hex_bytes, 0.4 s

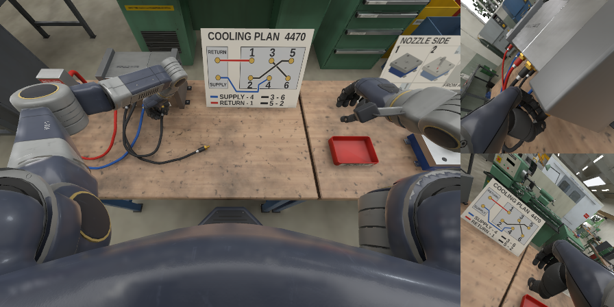R 298 369 287, 0 98 21, 0 -21 98, 26, tips 15 26 124, 21 67 125, 4 68 126, -12 68 122, -28 70 110. L -287 593 454, 0 100 -7, 99 -1 -12, 11, tips 16 -33 124, 21 -61 126, 4 -58 126, -13 -54 122, -27 -54 109. Base. Head 0 66. Camera 1521, 0 91 41, 100 0 0

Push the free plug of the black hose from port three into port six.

800800800800800800BA58008008008008008008008008008008008008008008008DE7EF7FE8017F37F9FFF800800800800800800800800800800800800800800800800800800800800
